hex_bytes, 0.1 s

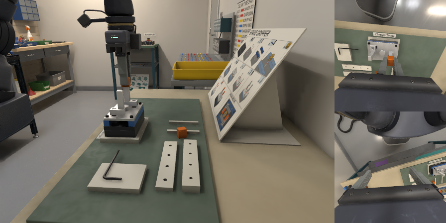R -372 -55 212, 0 100 0, 31 0 95, 110. L -111 121 557, 0 100 0, 9 0 100, 16. Base. Camera 266, 0 36 93, 100 1 0

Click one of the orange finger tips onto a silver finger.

8008008008008008000008047F6830800800800FFD800800800
